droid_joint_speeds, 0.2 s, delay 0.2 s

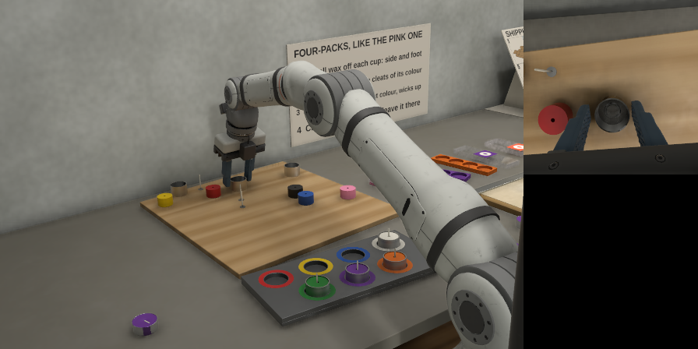R joints 5 58 45 2 61 -6, 846 -69 39, 27 0 -96, 0 -100 0, 48. Torso joints 351. Base. Camera -315 558 529, 81 -48 -35, -53 -84 -6

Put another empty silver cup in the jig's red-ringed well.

[0.00, 0.00, 0.00, 0.00, 0.00, 0.00, 0.59, 0.000, 0.000, 0.000, 0.00]
